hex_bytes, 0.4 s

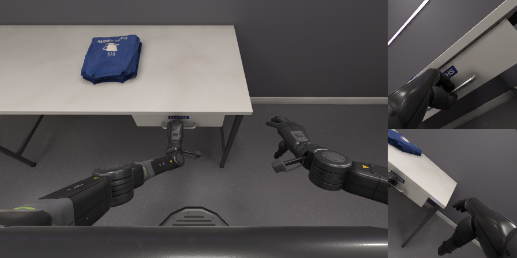R 275 538 304, -4 94 34, -9 -35 93, 96, tips 15 -13 123, 21 105 124, 4 106 126, -12 107 122, -28 105 102. L -70 759 502, 0 70 71, 0 71 -70, 0, tips 14 -40 123, 21 -53 124, 4 -53 124, -12 -53 121, -27 -60 109. Base. Head 0 57. Camera 1470, 0 84 54, 100 0 0

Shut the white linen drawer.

80080080080080080000080080080080080080080080080080080080080080080080A8267EE800800800E637F987581C8047BB8118027CA80C7F37B57FF7F47E780D800800800800800
